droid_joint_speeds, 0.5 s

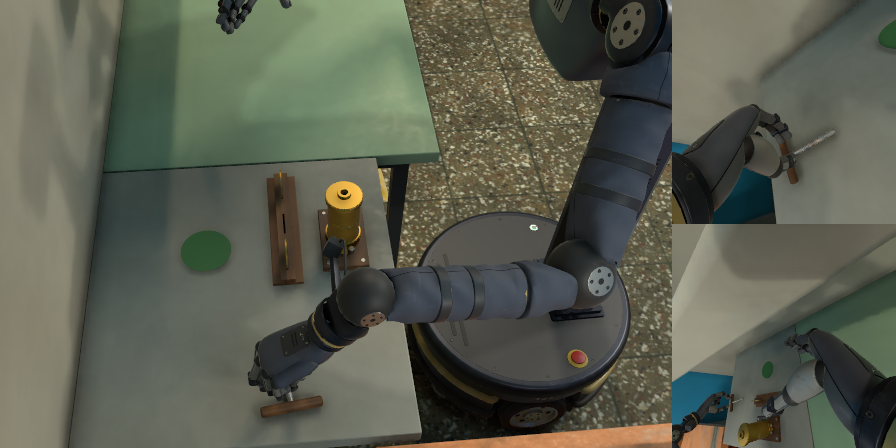R joints 38 34 -27 105 -117 58 -93, 601 -81 254, 7 96 -29, 91 -18 -38, 96, tips 15 -12 123, 21 106 124, 4 106 125, -13 107 122, -28 104 102. L joints 24 42 -2 79 40 -67 0, 594 488 50, 0 0 -100, -99 -11 0, 22, tips 15 -28 124, 24 -65 125, 6 -66 125, -10 -40 66, -22 -39 60. Torso joints 722. Camera 593 1014 1057, -8 -62 -78, -99 11 1

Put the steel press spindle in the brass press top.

[0.00, 0.00, 0.00, 0.00, 0.00, 0.00, 0.00, 0.00, 0.000, 0.000, 0.000, 0.000, 0.000, 0.000, 0.000, 0.000, 0.000, 0.000, 0.000, 0.000, 0.000, 0.000, 0.000, -0.04, -0.06, -0.02, -0.13, -0.02, 0.17, -0.06, 0.77, 0.000, 0.000, 0.000, 0.000, 0.000, 0.000, 0.000, 0.000, 0.000, 0.000, 0.000, 0.000, 0.000, 0.000, 0.000, 0.000]
